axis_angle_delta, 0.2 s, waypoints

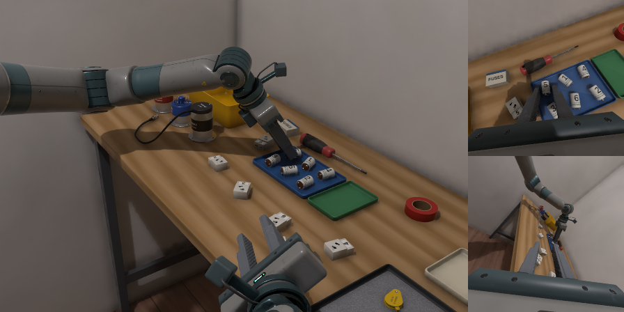R 572 181 935, -16 96 -21, 72 26 64, 33. L 630 647 830, 49 22 -84, 41 -91 0, 33. Camera 584 -402 1392, -7 87 -49, 100 8 1

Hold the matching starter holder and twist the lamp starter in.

right position: 0.0 0.0 0.0
left position: 0.2 0.1 -0.7; rotation: 0.86 -0.20 -0.47 0.3
